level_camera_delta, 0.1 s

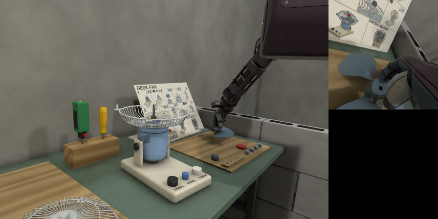R 275 292 1061, 0 100 0, -11 0 99, 30, tips 13 16 104, 20 58 105, 5 59 106, -8 33 51, -17 33 46. Base. Camera 363, 1 20 98, 100 -4 0

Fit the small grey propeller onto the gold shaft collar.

R475454473500484500485t502527492i498488497m500486495r500500498l500500498 B500500500
